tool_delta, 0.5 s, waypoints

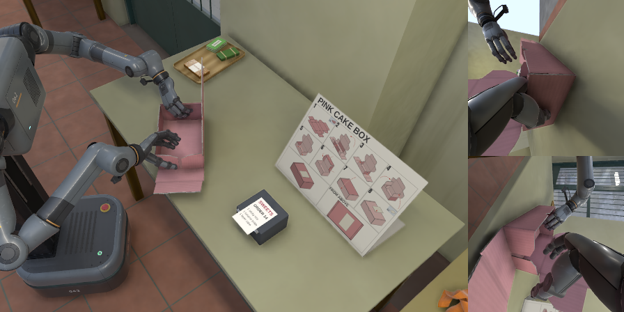R -198 992 817, 81 58 10, -10 -3 99, 70, tips 17 3 124, 27 90 125, 6 90 124, -16 90 121. L -187 1067 1098, 67 74 4, -6 0 100, 4, tips 15 -45 121, 25 -65 123, 6 -66 123, -14 -66 120. Base. Camera 1107, 0 77 63, 100 0 0

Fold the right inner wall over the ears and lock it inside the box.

R503445491498539503499t500501500i500500500m500500500r500500500 L500500500500500500496t506472484i499515494m500505498r500503499 B500500500
